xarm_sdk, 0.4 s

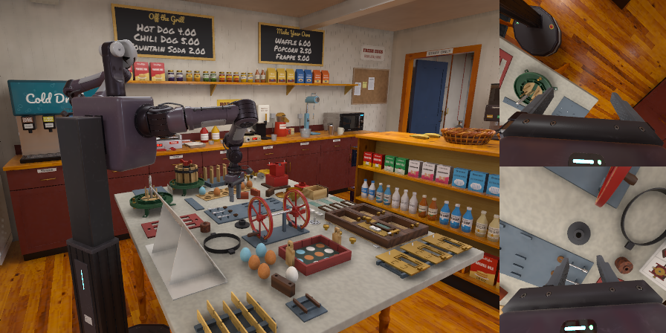R 456 -275 144, 0 0 -100, -100 -4 0, 52. L 237 568 404, 0 0 -100, 0 100 0, 110. Base. Camera -730 -1067 621, 84 50 -22, 51 -86 -1
right.set_servo_cartesian([456.3, -275.2, 144.3, 180.0, 0.0, -87.9])
right.set_gripper_position(405)
left.set_servo_cartesian([237.5, 568.0, 403.5, -179.9, -0.1, -180.0])
left.set_gripper_position(850)
base.move(0.0, 0.0, 0.0)

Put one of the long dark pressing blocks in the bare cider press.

right.set_servo_cartesian([466.8, -305.7, 81.9, 180.1, 0.0, -91.5])
left.set_servo_cartesian([238.0, 568.3, 403.3, -179.8, -0.1, -180.0])
base.move(0.1, -0.2, 0.0)
